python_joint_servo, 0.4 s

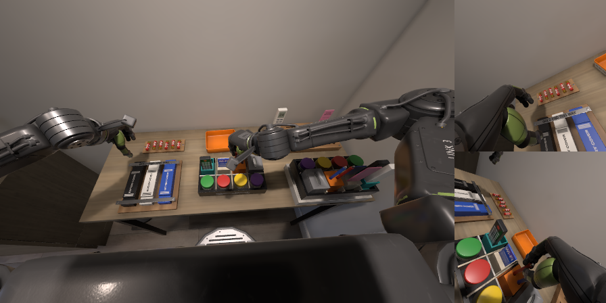R joints 89 40 -107 132 36 -65 77, 397 -58 154, 8 0 -100, 87 49 7, 3, tips 16 37 124, 24 55 126, 8 56 126, -10 40 61, -21 37 57. L joints 73 77 -76 131 50 -77 72, 423 313 201, 0 0 -100, -97 -25 0, 57, tips 15 -10 124, 24 -83 126, 7 -83 125, -10 -41 66, -22 -39 60. Torso joints 464. Base. Head -3 56. Camera 94 -3 621, 56 -3 -83, -6 -100 0
right.servo_j([1.552, 0.696, -1.872, 2.305, 0.620, -1.142, 1.348])
right.gripper.move(0.003)
right.move_thumb(0.016, 0.037, 0.124)
right.move_index(0.024, 0.055, 0.126)
right.move_middle(0.008, 0.056, 0.126)
right.move_ring(-0.010, 0.040, 0.061)
right.move_little(-0.021, 0.037, 0.057)
left.servo_j([1.269, 1.345, -1.335, 2.294, 0.869, -1.352, 1.263])
left.gripper.move(0.057)
left.move_thumb(0.015, -0.010, 0.124)
left.move_index(0.024, -0.083, 0.126)
left.move_middle(0.007, -0.083, 0.125)
left.move_ring(-0.010, -0.041, 0.066)
left.move_little(-0.022, -0.039, 0.060)
torso.move(0.464)
base.move(0.000, 0.000, 0.000)
head.move(-0.060, 0.973)

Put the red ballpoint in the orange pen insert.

right.gripper.move(0.011)
right.move_thumb(0.015, 0.032, 0.124)
right.move_index(0.024, 0.058, 0.126)
right.move_middle(0.006, 0.059, 0.126)
left.move_thumb(0.015, -0.011, 0.124)
left.move_little(-0.021, -0.039, 0.060)
head.move(-0.060, 0.971)
